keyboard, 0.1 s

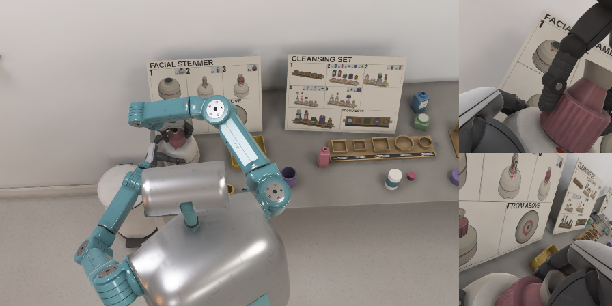R -265 1459 1050, 0 100 0, 93 0 36, 54, tips 14 11 124, 21 80 126, 4 80 126. L -277 1523 1044, 84 34 42, 45 1 -89, 96, tips 16 20 119, 22 -114 120, 5 -115 121. Base. Camera 1604, -4 83 55, 100 5 0

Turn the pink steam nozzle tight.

R> w1 q6 z2 thumb 0 -1 0 middle 0 1 0
